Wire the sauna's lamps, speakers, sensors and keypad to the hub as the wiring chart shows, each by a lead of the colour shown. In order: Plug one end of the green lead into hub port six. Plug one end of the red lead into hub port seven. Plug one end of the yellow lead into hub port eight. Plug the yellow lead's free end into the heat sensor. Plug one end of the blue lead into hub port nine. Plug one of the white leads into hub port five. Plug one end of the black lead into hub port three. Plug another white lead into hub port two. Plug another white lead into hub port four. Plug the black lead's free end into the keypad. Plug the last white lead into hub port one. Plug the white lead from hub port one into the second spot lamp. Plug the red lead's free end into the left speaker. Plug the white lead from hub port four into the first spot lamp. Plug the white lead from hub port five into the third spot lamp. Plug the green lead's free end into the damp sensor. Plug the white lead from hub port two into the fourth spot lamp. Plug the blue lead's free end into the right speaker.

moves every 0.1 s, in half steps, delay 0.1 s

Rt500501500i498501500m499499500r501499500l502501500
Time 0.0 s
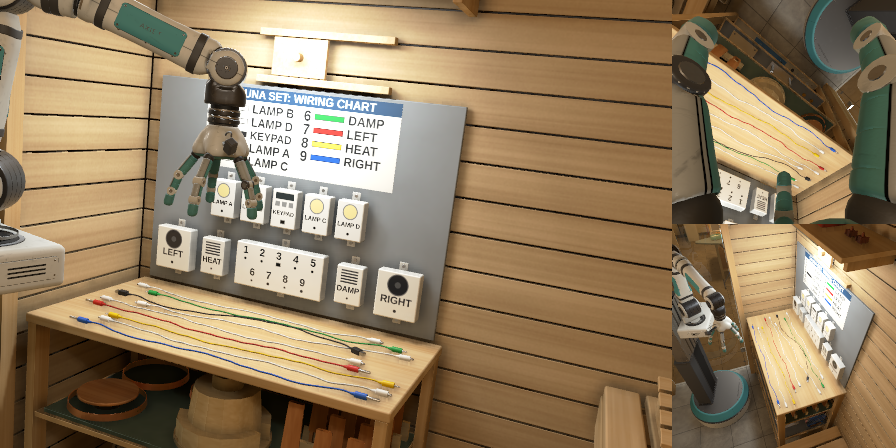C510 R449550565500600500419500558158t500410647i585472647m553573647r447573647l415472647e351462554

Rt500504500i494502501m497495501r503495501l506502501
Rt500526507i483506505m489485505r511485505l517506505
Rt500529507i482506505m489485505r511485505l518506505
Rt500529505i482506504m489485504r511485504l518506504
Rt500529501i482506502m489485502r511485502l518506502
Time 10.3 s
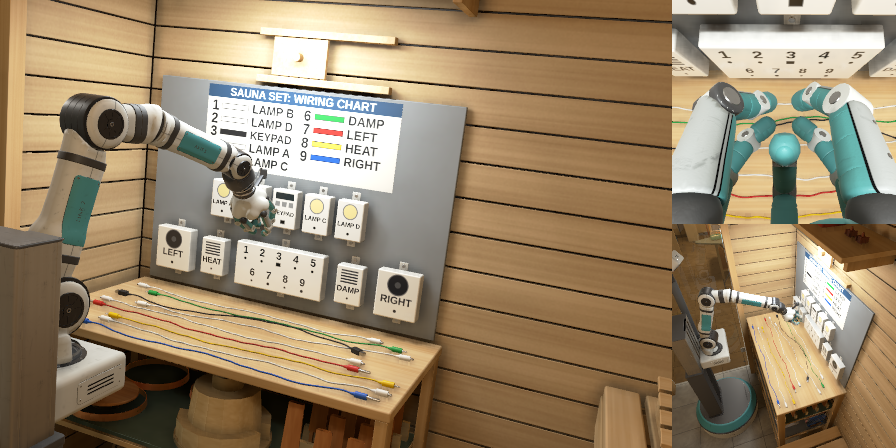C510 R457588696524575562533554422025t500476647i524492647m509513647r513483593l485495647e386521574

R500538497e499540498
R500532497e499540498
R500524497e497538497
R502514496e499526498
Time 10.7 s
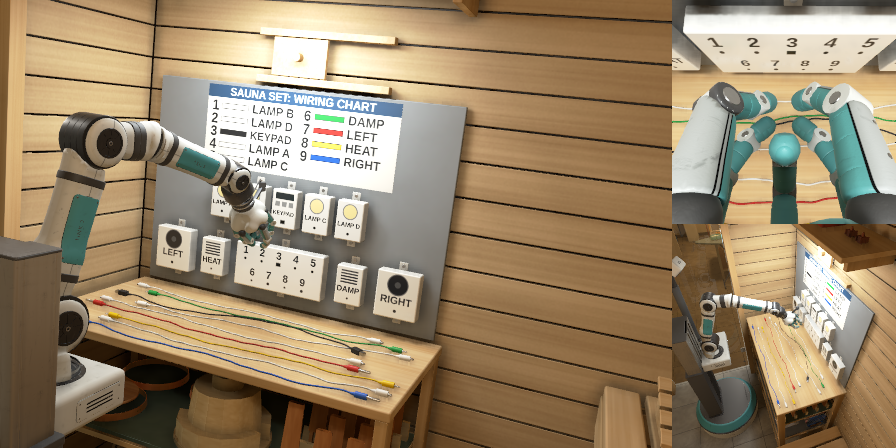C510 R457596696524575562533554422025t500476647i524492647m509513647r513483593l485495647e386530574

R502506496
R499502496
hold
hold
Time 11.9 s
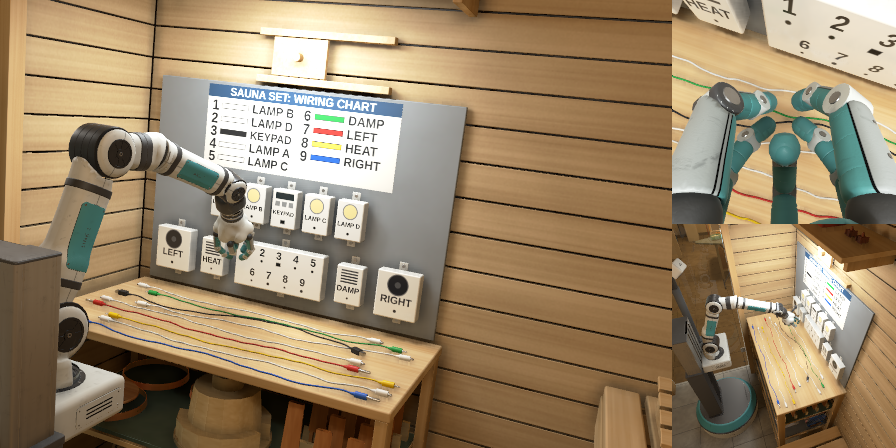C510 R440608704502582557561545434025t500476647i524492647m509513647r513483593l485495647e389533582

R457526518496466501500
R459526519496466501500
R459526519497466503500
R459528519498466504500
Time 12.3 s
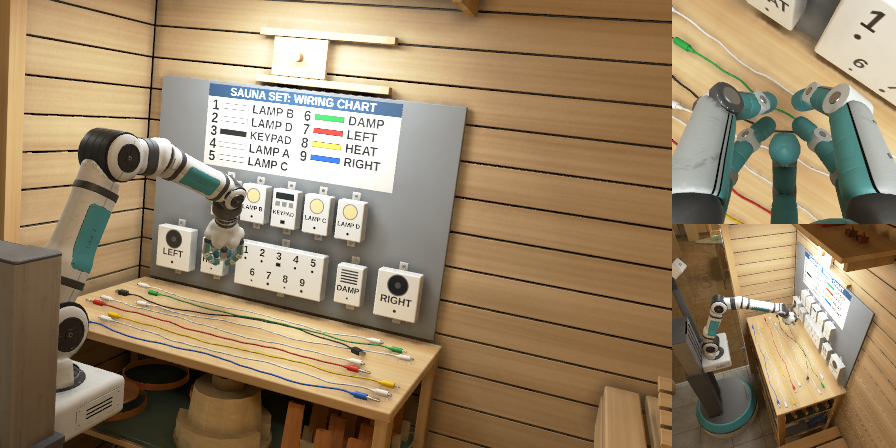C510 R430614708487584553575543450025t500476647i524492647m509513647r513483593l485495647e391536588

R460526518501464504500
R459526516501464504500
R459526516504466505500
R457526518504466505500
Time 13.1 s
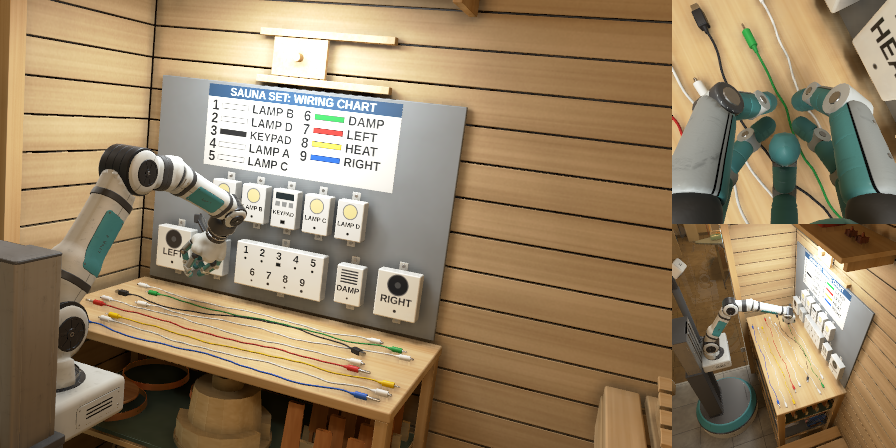C510 R409628718454579540587550500025t500476647i524492647m509513647r513483593l485495647e396545604

R452530520509468508500
R453532522509468508500
R456528519506474508500
R465522514504484505500
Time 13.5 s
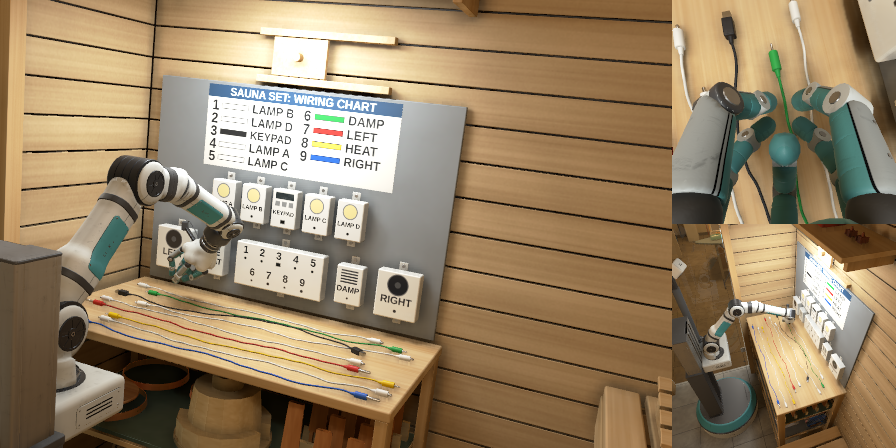C510 R399634722443575534582554519025t500476647i524492647m509513647r513483593l485495647e398552612

R480512507501492502500
hold
hold
hold
hold
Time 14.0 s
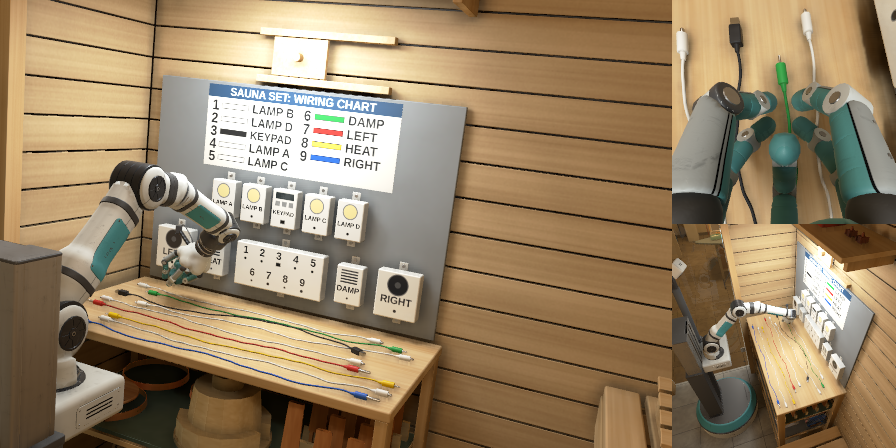C510 R396636723441574532581554523025t500476647i524492647m509513647r513483593l485495647e397553614

hold
hold
R502496499
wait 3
R481510508500494500500
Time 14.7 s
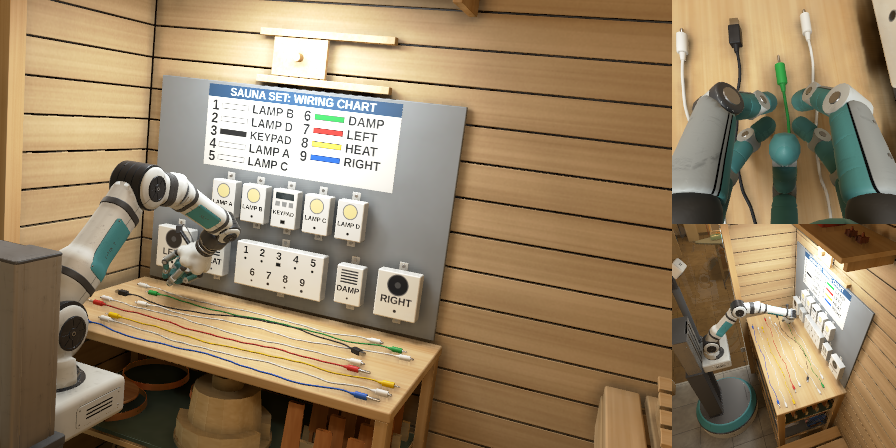C510 R396635723441574532581554523025t500476647i524492647m509513647r513483593l485495647e397553614

R460524518502490499500
R456530522502488499500
R461528520501488502500
R475532511501488502500
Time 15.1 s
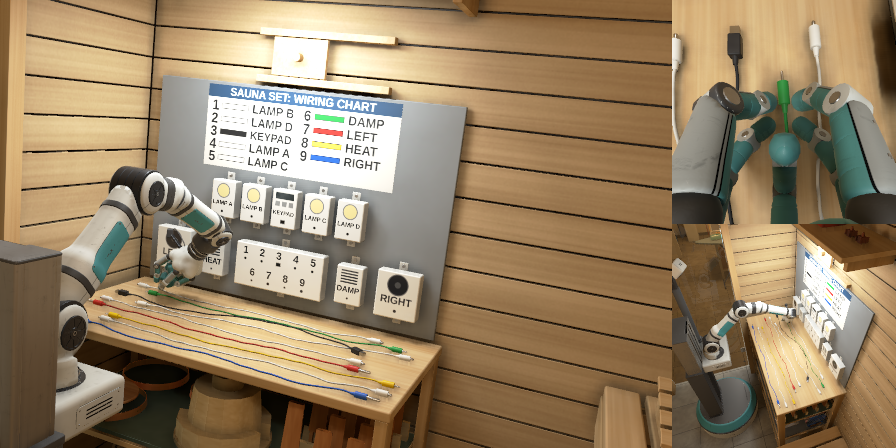C510 R387642728439574527579554530025t500476647i524492647m509513647r513483593l485495647e396558620

R487532506500488500500
R496522501500492500500
R500512497
hold
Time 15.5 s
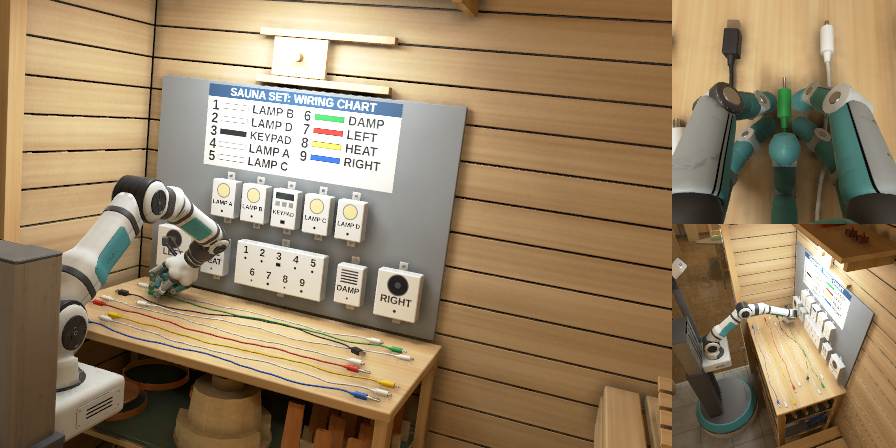C510 R386647729437574523577554534025t500476647i524492647m510513647r513483593l485495647e396562624

hold
Rl499501500
Rm499502500l498501501
Rl497501501
Rm499503501
R500496497m499503501l496501501
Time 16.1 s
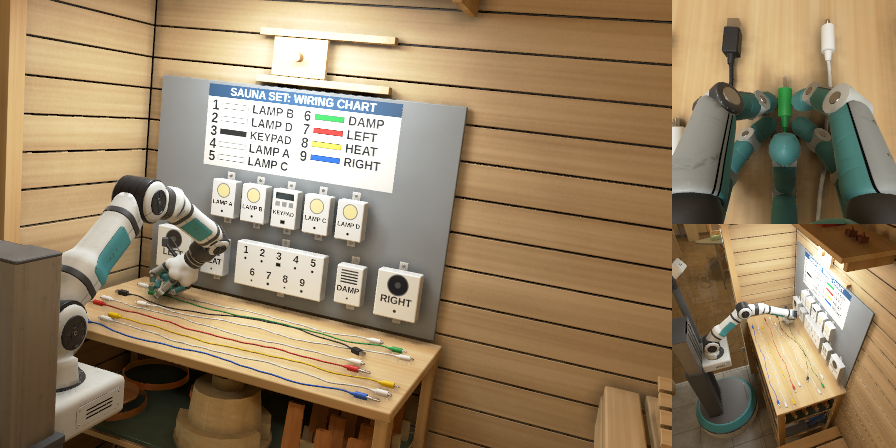C510 R386647729437574524577554534025t500476647i524492647m509513646r513483593l485495646e396562624

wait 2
R502498499
hold
Rm497493500l507502500
hold
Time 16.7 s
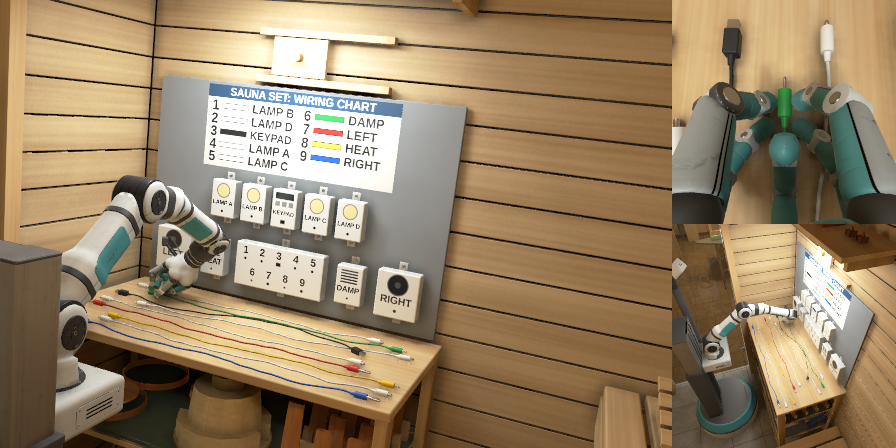C510 R386647729437574524577554534024t500476647i524492647m508513647r513483593l484495647e396562624

R500498497l507501499
hold
Rm499498499
Rm499498499l502501500
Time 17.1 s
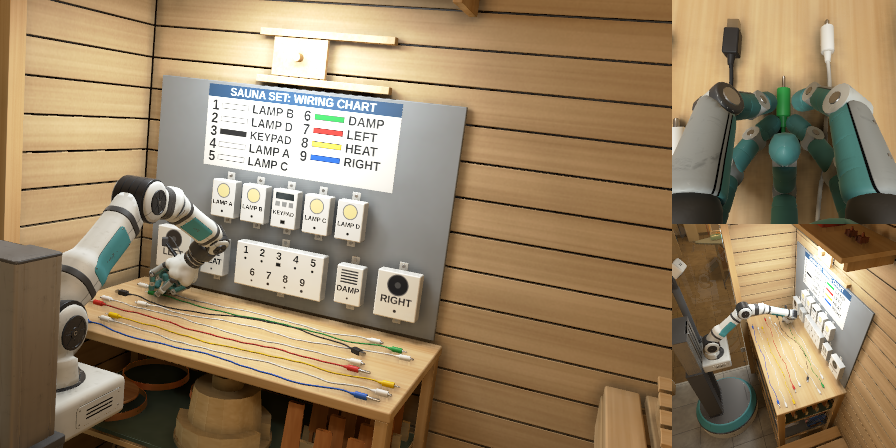C510 R386647729437574524577554534021t500476647i524492647m506508647r513483593l490496647e396562624

Rm499496499l504501500
Rm498496499l505501499
Rm498496499
hold
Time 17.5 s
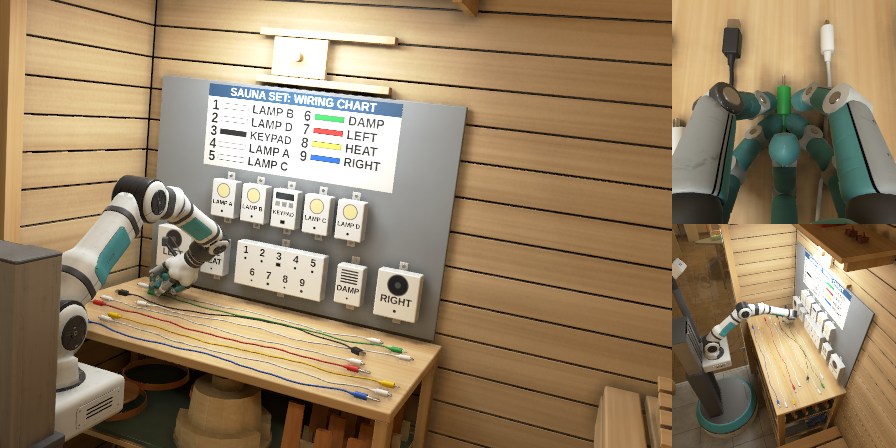C510 R386647729437574524577554534019t500476647i524492647m506505647r513483593l492496647e396562624

Rl503502499
Rl502502500
hold
Rm493493493l509504494
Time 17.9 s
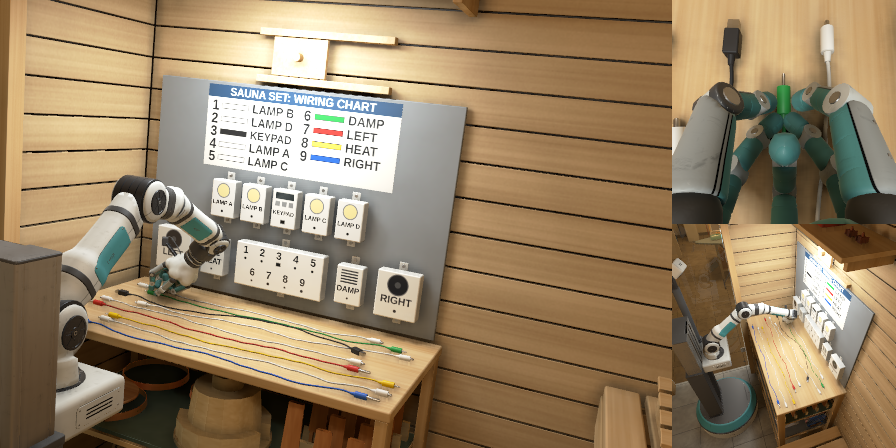C510 R386647729437574524577554534018t500476647i524492647m506504646r513483593l493497648e396562623

Rm491492493l511505493
Rm492493494l509505494
Rm492494494l506505496
hold
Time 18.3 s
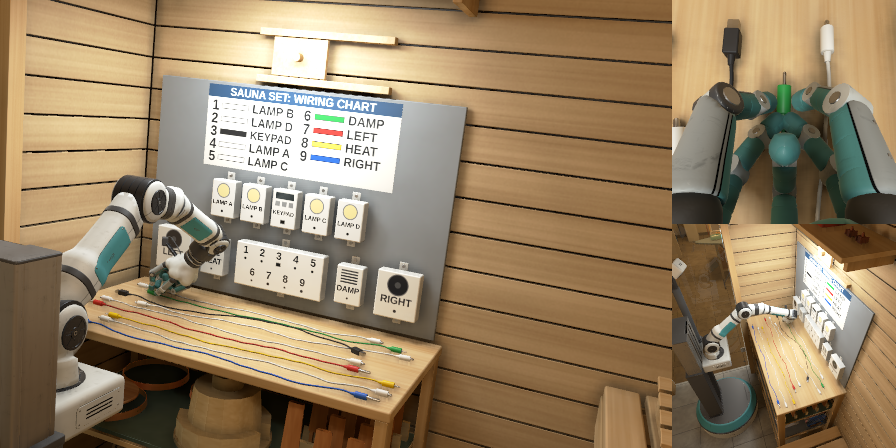C510 R386647729437574524577554534018t500476647i524492647m505503646r513483593l495496646e396562624

Rm492493493l508505494
hold
hold
hold
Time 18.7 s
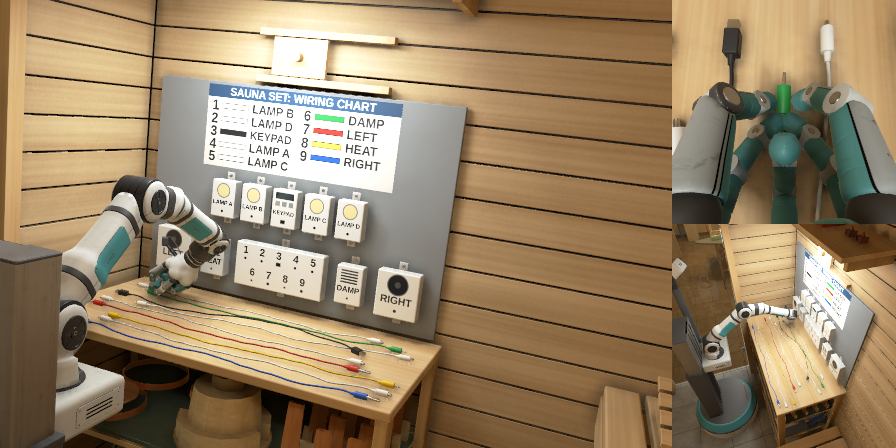C510 R386647729437574524577554534017t500476647i524492647m505503645r513483593l495496646e396562624

hold
Rm503507501l492500501
hold
Rm502508501l492500501
Rm504507501l492499501
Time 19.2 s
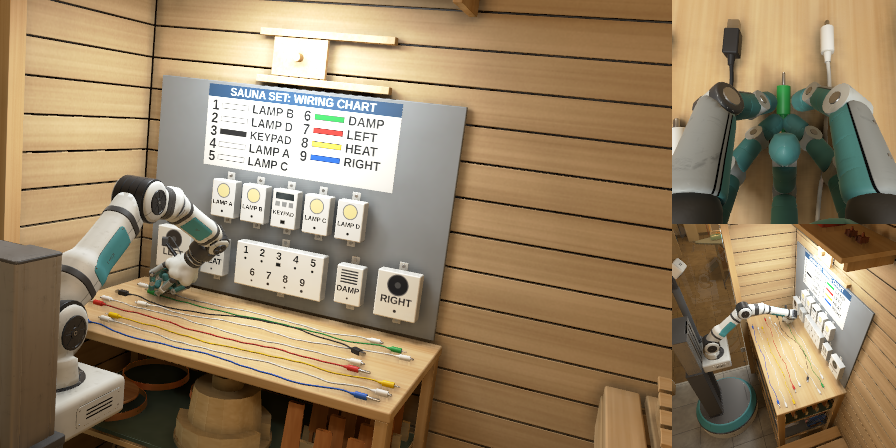C510 R385647729437574524577554534020t500476647i524492647m506508646r513483593l489497647e396562624

Rm503505501l495498500
Rl497499500
Rl500499500
hold
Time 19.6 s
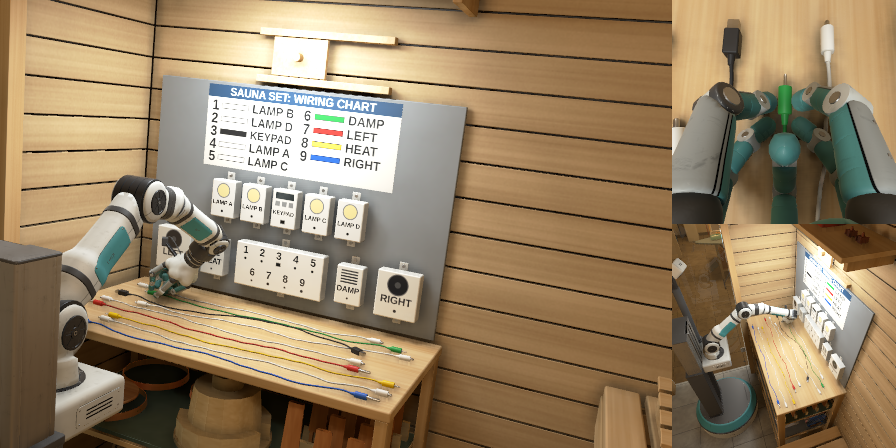C510 R385647729437574524577554534025t500476647i524492647m509513647r513483593l484495647e396562624

hold
R499498498500502500500
R496498498
hold
hold
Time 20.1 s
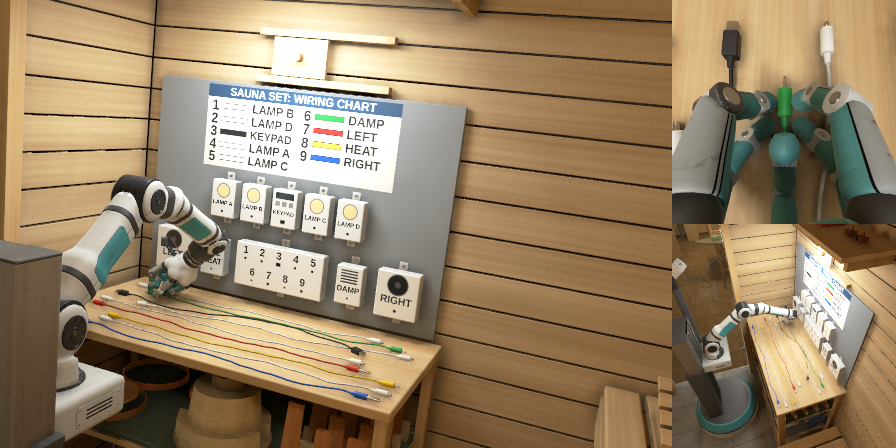C510 R385647729438574524577554534025t500476647i524492647m509513647r513483593l485495647e395562623

R502498499
hold
Rm496494499l507502499
Rm496493499l509503498
Rm495492498l510503497
Rm494492496l508503497
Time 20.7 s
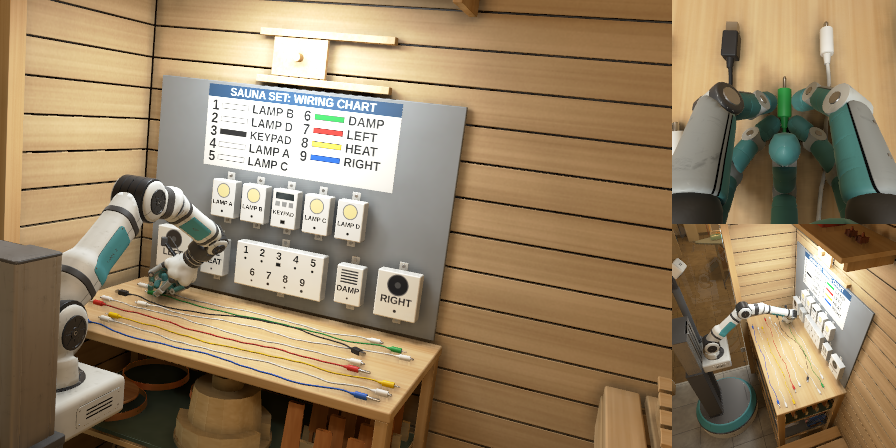C510 R385647729438574524577554534020t500476647i524492647m506507646r513483593l492497645e395562623

Rm493491494l509503495
Rm491489492l512505493
Rm490489491l513506491
Rm488490490l513508490
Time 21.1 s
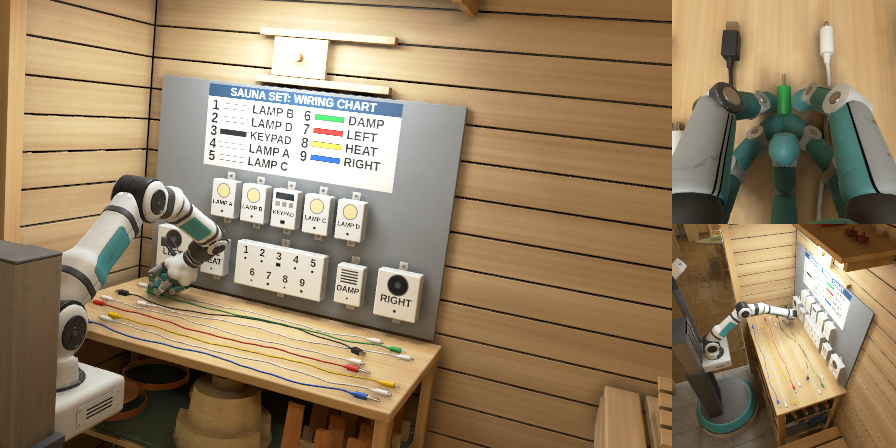C510 R385647729438574524577554533018t500476647i524492647m505504645r513483593l495496645e395562623

Rm487491490l513510490
Rm486491490l512511490
hold
hold
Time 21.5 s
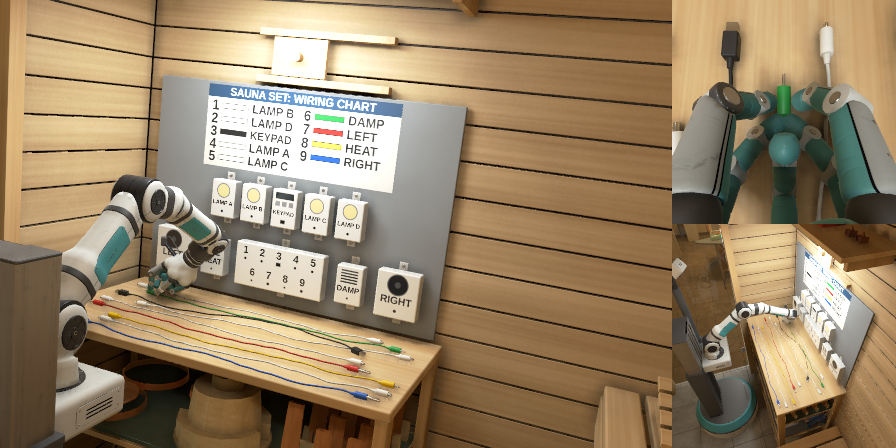C510 R385647729438574524577554534018t500476647i524492647m504504645r513483593l494497645e395562623

Rm495494494l507503494
Rm493492493l511505492
hold
hold
Rl510506493
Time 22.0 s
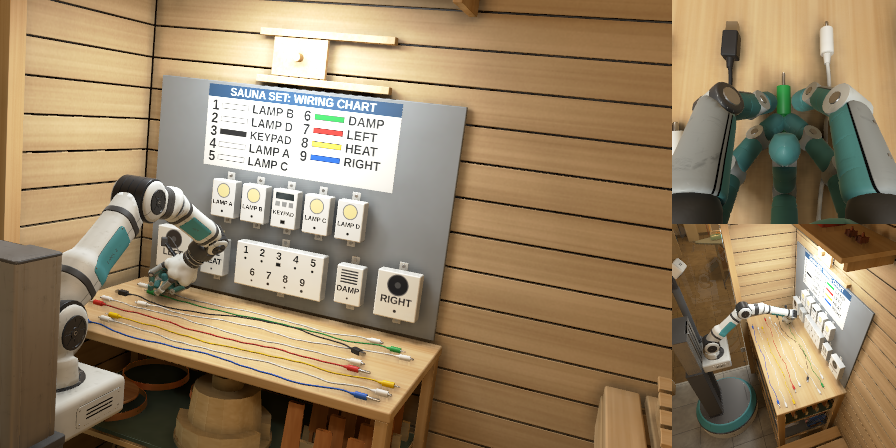C510 R385647729438574524577554533018t500476647i524492647m505504645r513483593l495496645e395562624

hold
Rm493493493
hold
hold
R502468496504502499500
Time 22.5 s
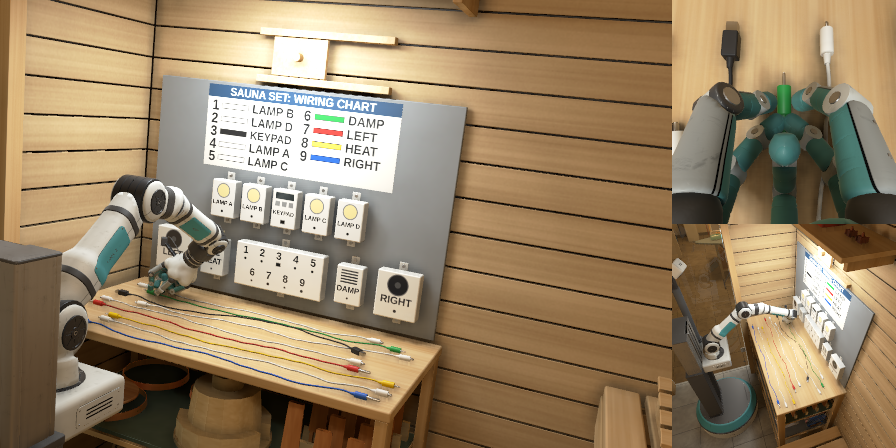C510 R385647729438574524577554533018t500476647i524492647m505504645r513483593l495497645e395562623

R503440495507504496500
R504432492501516492500
R504444492495528488500
R504450492495532488500
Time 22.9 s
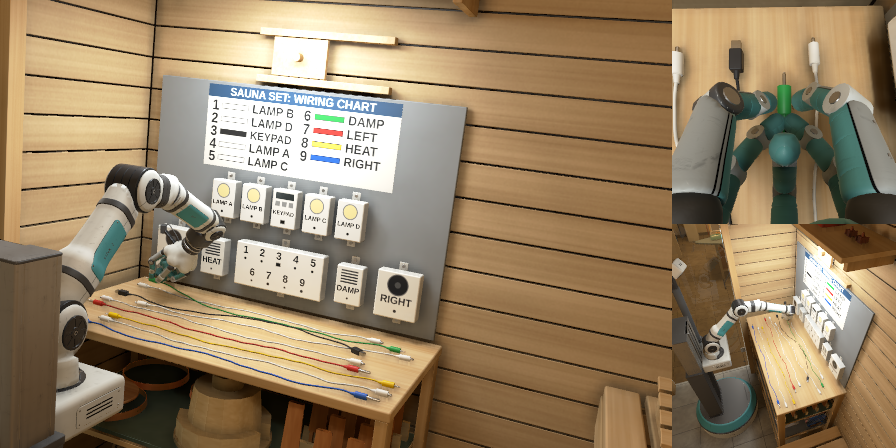C510 R386633728447578533585548522018t500476647i524492647m505504645r513483593l495497645e392553616

R507454489495534488500
R512458487495536491500
R517462483496536493500
R522468479496536493500
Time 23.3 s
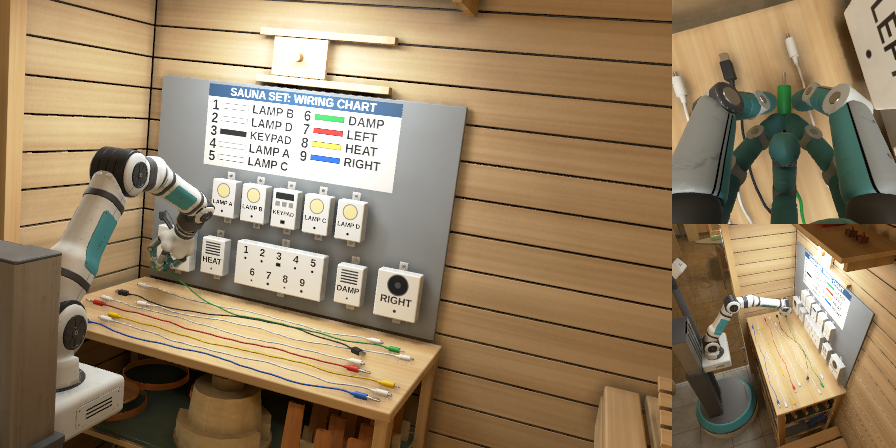C510 R389626726461582542590543499018t500476647i524492647m505504645r513483593l495497645e388544606

R526474478498536494500
R529482475499536496500
R533488474500536497500
R533490474502536496500
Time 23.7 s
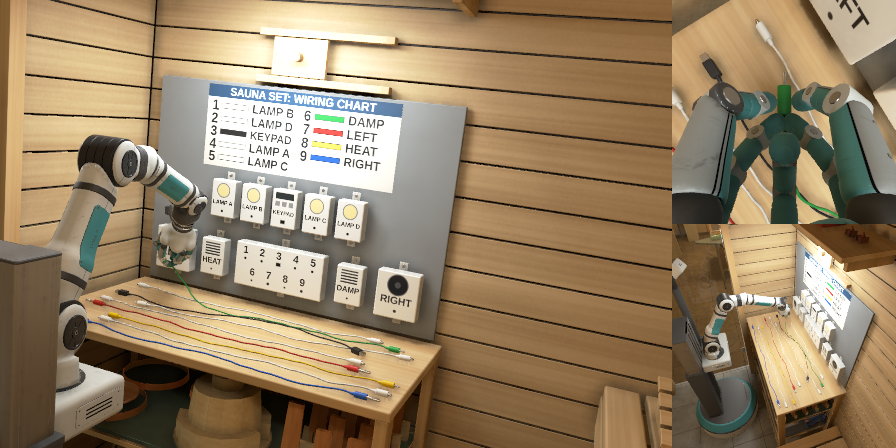C510 R395622722476584549588540474018t500476647i524492647m505504645r513483593l495497645e385539597

R535492473503536497500
R536494475503536500500
R541496474503536500500
R542498472506536500500
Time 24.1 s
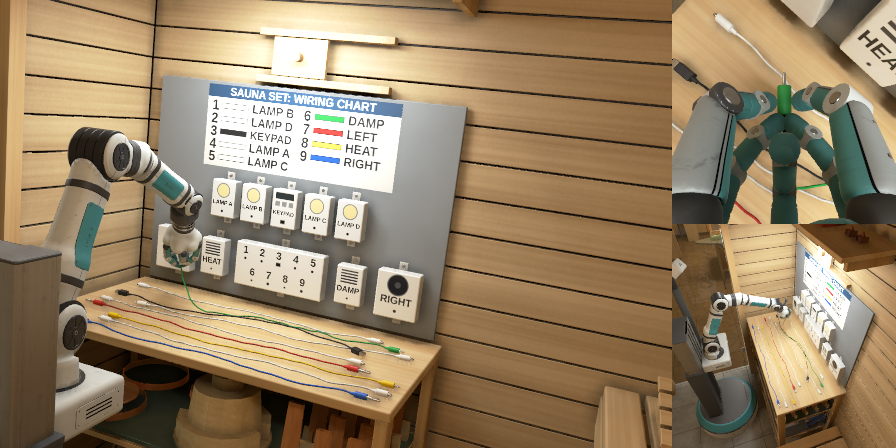C510 R404621717491583556577541451018t500476647i524492647m505504645r513483593l495497645e383535589

R544498471507536502500
R548500467507536502500
R551504467508536504500
R555504466510536505500
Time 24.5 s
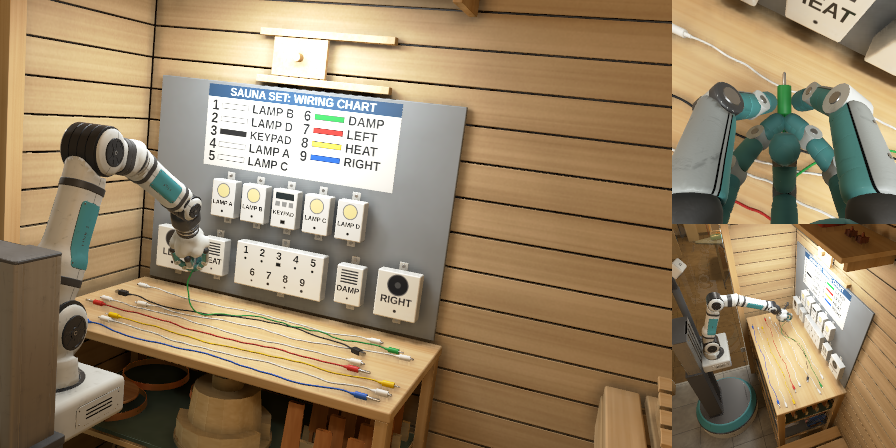C510 R414622711506579561560546435018t500476647i524492647m505504645r513483593l495497645e382533583

R564506464510534505500
R575508465510534502500
R585512470508534504500
R590520495505528503500
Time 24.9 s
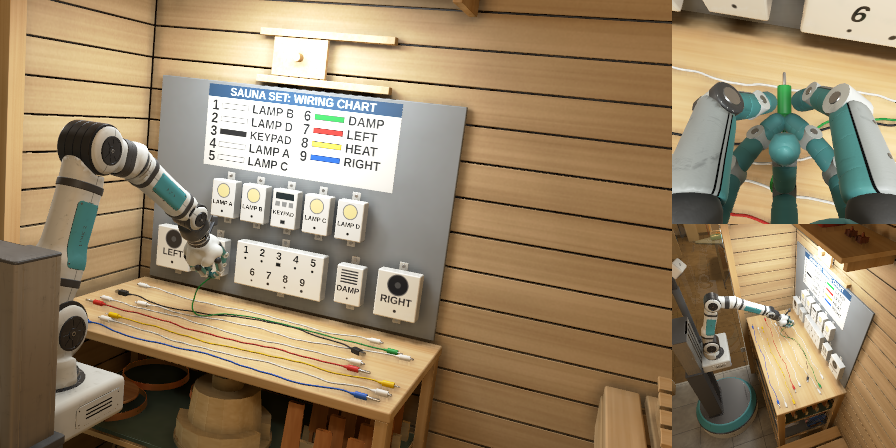C510 R431624704519575563540553425018t500476647i524492647m505504645r513483593l495497645e384532580

R586528521504520502500
R563526541
R536518543502504499500
R515508524
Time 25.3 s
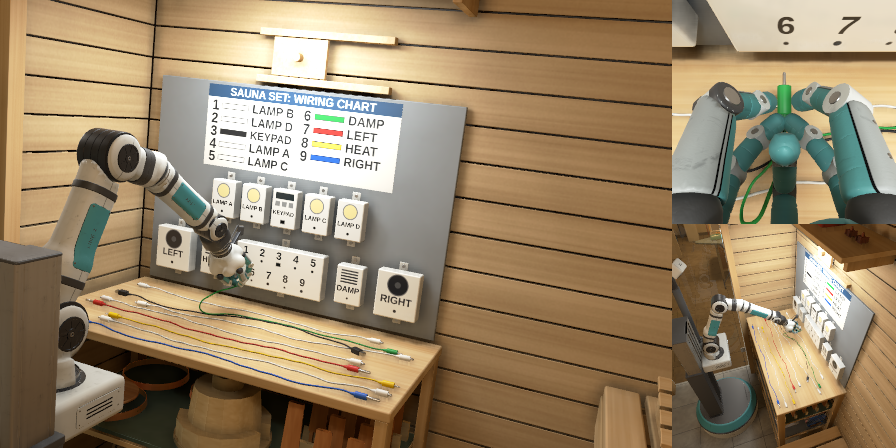C510 R445630713524574562532554422018t500476647i524492647m505504645r513483593l495497645e390537591

hold
R500496497
hold
R500498500
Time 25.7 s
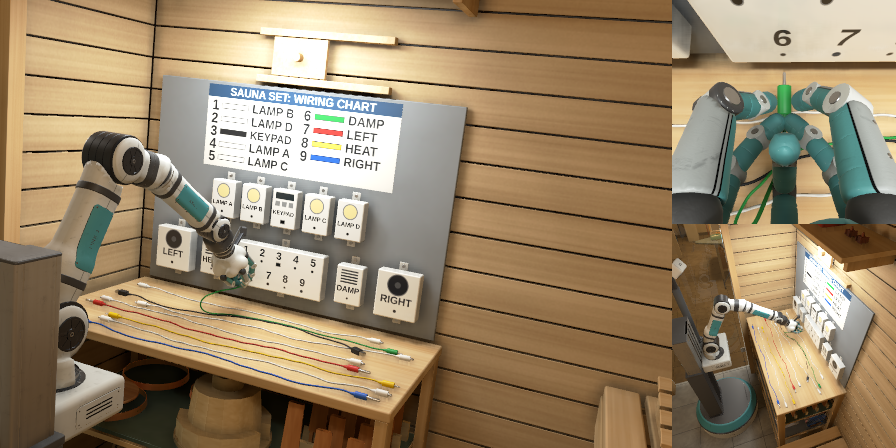C510 R446630713525574562532555423018t500476647i524492647m505504645r513483593l495497645e391537591

hold
R503498503
R507498515
R508498519
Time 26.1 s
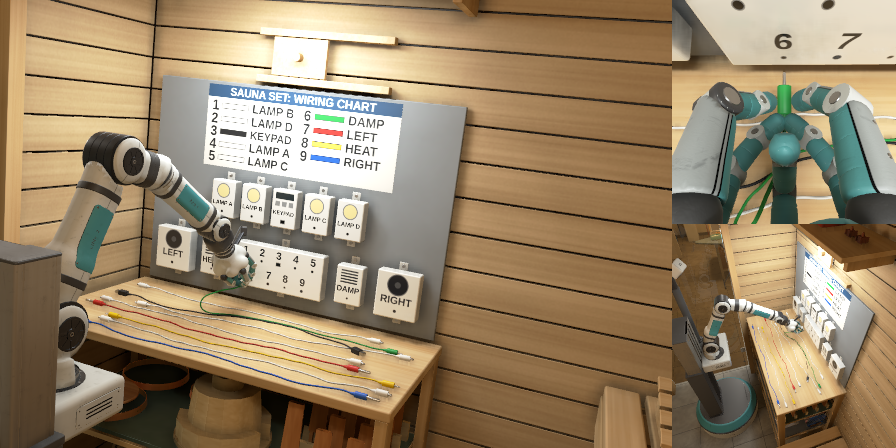C510 R446630715525574562532554422018t500476647i524492647m505504645r513483593l495497645e391538593

R507498515
R505498509
R504496505
R503496503
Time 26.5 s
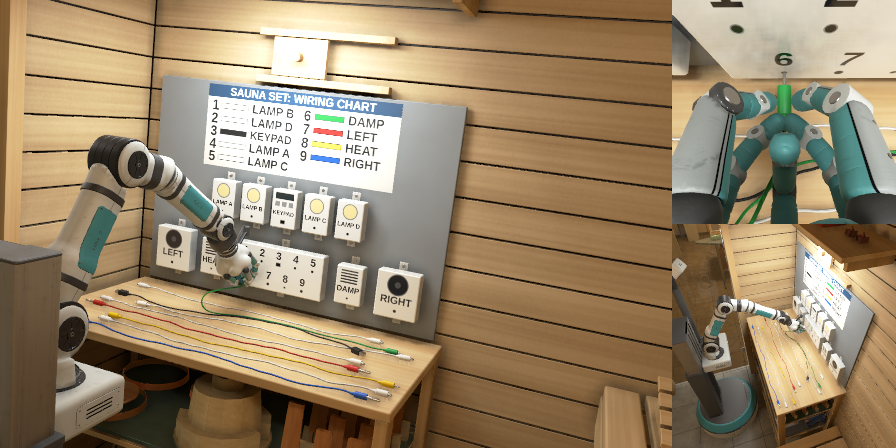C510 R447630718525574562532554423018t500476647i524492647m505504645r513483593l495497645e392539595

R503496503
R503494503
hold
hold
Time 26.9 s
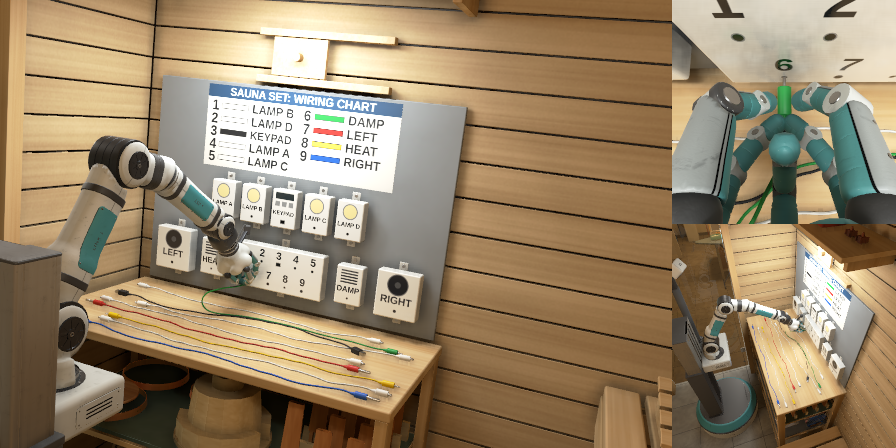C510 R447629718525574562532554422019t500476647i524492647m505505645r513483593l495498645e392539595

hold
R503494500
R503492503502500499500
R503494503509500495500
R501496502516500494500
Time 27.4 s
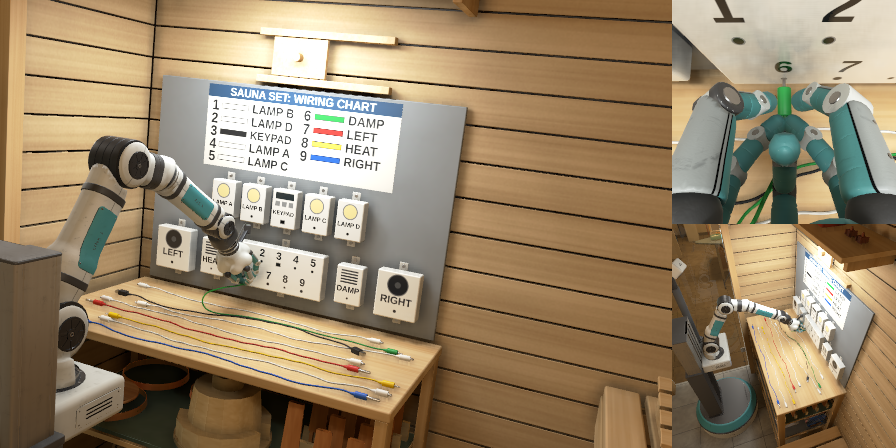C510 R448628719525573563532555423019t500476647i524492647m504506645r513483593l494498645e392539595

R501498502516500494500
R503498503513500494500
R501498502513498494500
R503498500512500495500
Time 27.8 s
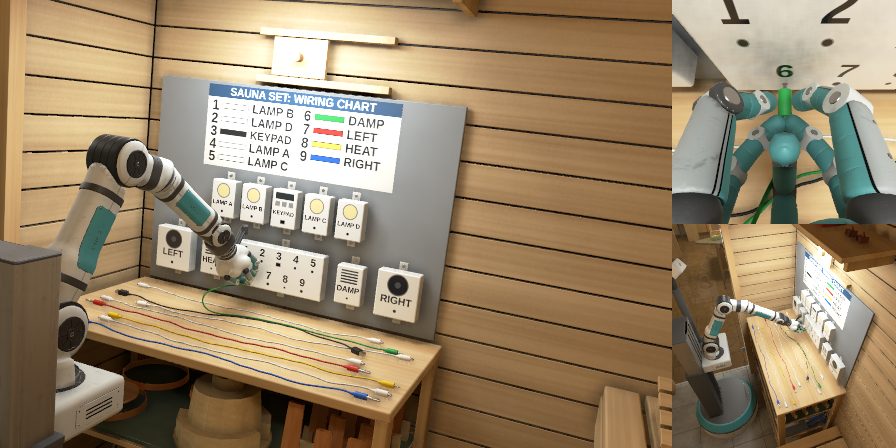C510 R447629719528565571535562430019t500476647i524492647m504506645r513483593l494498645e392539594

R505498503
R505496506
R506496510
R506496510
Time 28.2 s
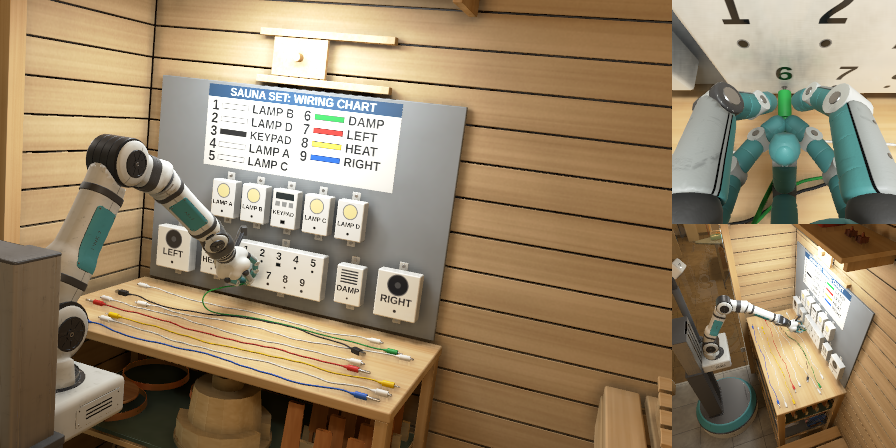C510 R448628720529563572535563431019t500476647i524492647m504507645r513483593l494499645e392539594

R506496513
R509496516
R507496518l512501492
R508498519l512502493
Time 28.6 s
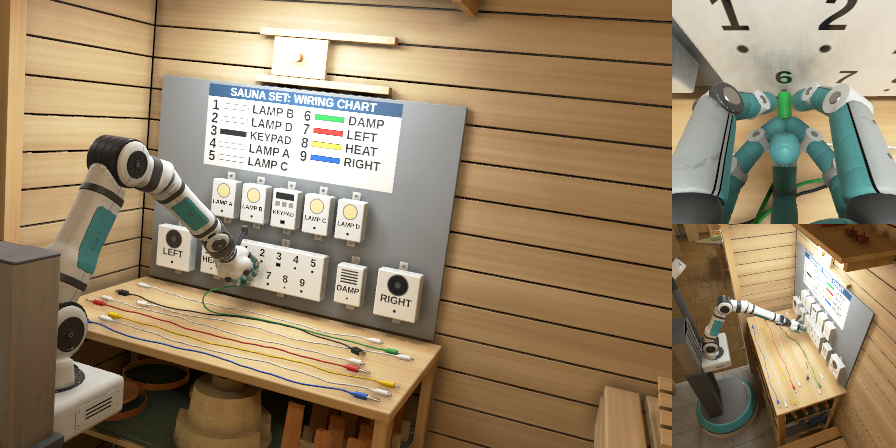C510 R448628720529563572535563431020t500476647i524492647m503508645r513483593l493501645e393539595

R507498518
hold
R505500506
R503502500
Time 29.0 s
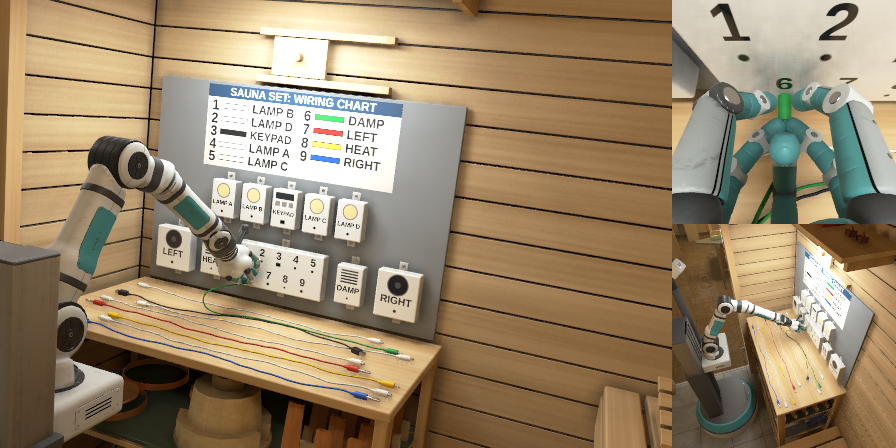C510 R449628721529563572535563431020t500476647i524492647m503509645r513483593l492501645e393539596

R500502494
R499502493
Rm492492493l510505494
Rl509507493
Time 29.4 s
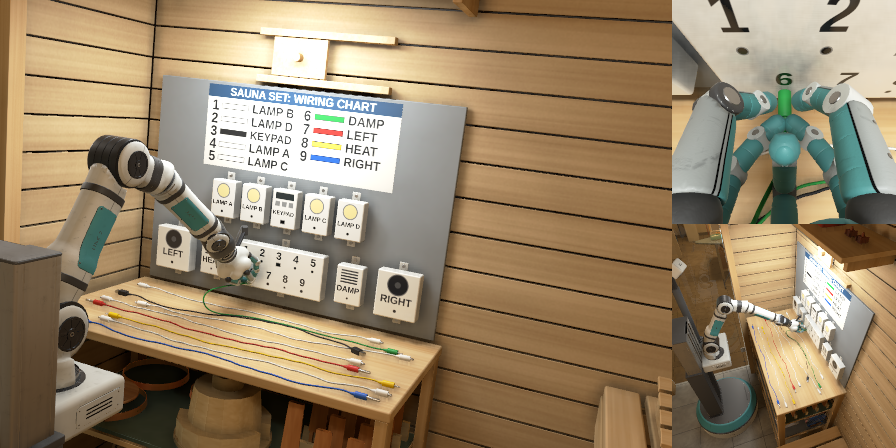C510 R448629721529562573535563431019t500476647i524492647m506505645r513483593l495498645e392539595

hold
R500498497500500500500m492493493
Rl509506493
hold
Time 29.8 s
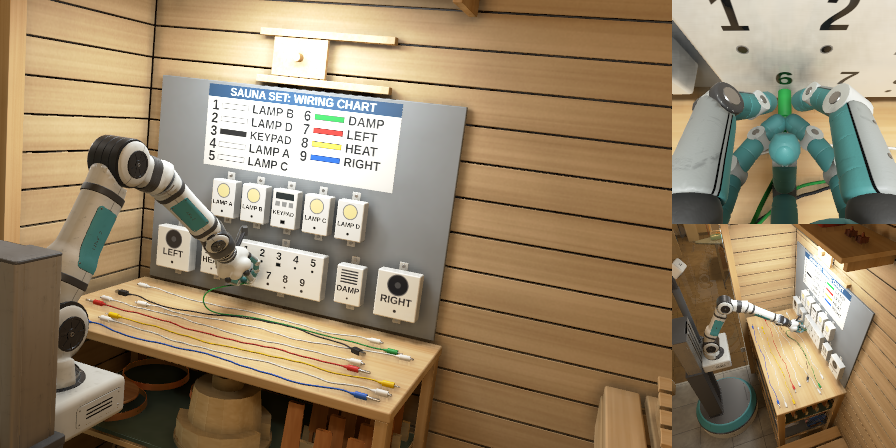C510 R448629721529562573536563431019t500476647i524492647m506505645r513483593l495498645e392539595

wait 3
R500498494
hold
hold
Rm500501499l498500500
Rm504506501l493498501
hold
R500498497m505506501l493498501
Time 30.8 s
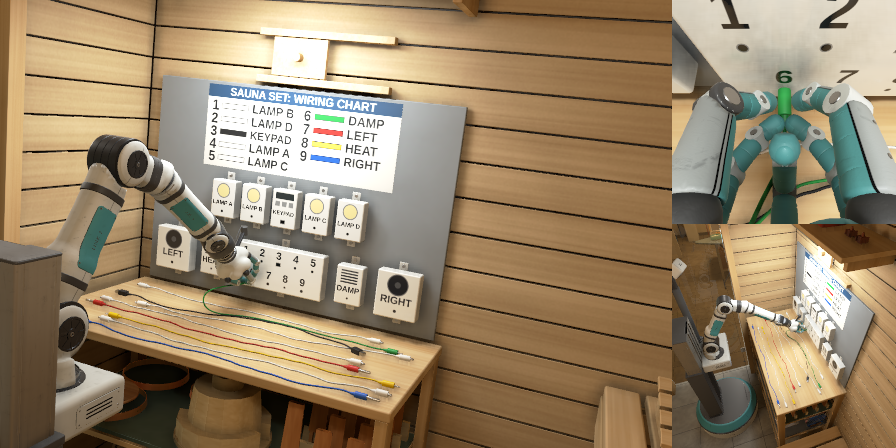C510 R448629720529563572536563431022t500476647i524492647m508509645r513483593l491496645e392539594

Rm503505500l493498501
Rm501503501l495499501
Rl497500501
Rm499500501
